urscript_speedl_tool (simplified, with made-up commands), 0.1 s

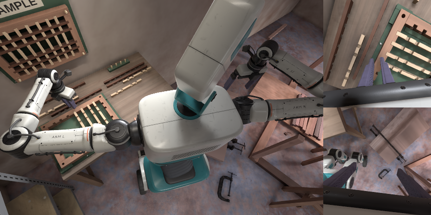R 453 690 512, 0 100 0, 97 0 24, 128. L -426 858 457, 1 100 0, 95 -1 -31, 19. Base. Camera 1729, 8 87 48, 100 -9 0

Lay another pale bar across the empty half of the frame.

right: speedl(in_tool([0.000, 0.000, 0.000, 0.00, 0.00, 0.00]), a=5)
right: rq_move(0)
left: speedl(in_tool([-0.018, -0.123, 0.001, 0.00, -0.01, 0.70]), a=5)
left: rq_move(217)
set_base([0.000, 0.000, 0.00])
